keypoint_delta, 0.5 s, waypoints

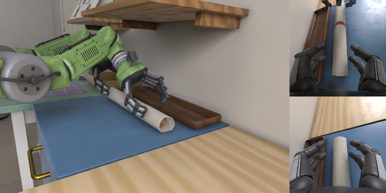R 32 182 550, 59 65 -47, -79 35 -50, 63, tips 19 -40 147, 18 39 147, -18 40 147, -18 -40 147. L -104 182 760, 60 65 -47, -78 36 -51, 63, tips 18 40 147, 18 -40 147, -18 -40 147, -18 40 147. Base. Camera 1049, 1 28 96, 100 -4 0

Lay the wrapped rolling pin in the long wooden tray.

R521527514479524486464493476t500500500i500500500m500500500r500499500 L522527515464492475479524484t500500500i500500500m500500500r500500500 B500500500
